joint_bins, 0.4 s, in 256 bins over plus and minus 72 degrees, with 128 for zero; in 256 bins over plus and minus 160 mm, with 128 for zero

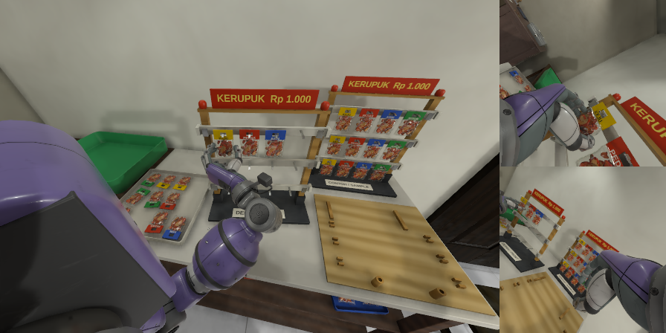R joints 94 54 -41 77 111 -67 -46, 615 -242 1043, 23 36 -91, 48 77 42, 30, tips 15 24 124, 21 69 125, 3 69 125, -12 70 121. L joints 29 12 -10 127 -87 -91 152, 418 382 1021, 74 65 18, 66 -75 -1, 47, tips 15 -16 124, 24 -78 125, 6 -78 125, -10 -41 61. Torso joints 382. Base. Head 42 38. Camera 165 58 1274, 59 53 -62, 67 -74 0

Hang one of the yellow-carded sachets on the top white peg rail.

128 128 128 128 128 128 128 80 128 128 128 128 128 128 128 128 128 128 128 128 130 129 130 124 130 129 130 88 128 128 128 128 128 128 128 128 128 128 128 128 128 128 128 128 128 128
